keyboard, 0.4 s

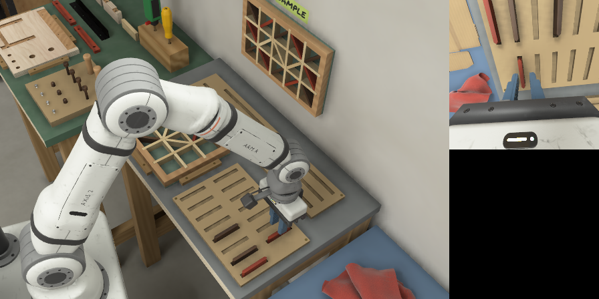R 127 1010 664, 0 100 0, -55 0 84, 20. Camera 1049, 0 75 66, 100 0 0

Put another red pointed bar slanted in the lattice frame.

> d3 f3 s3 q1
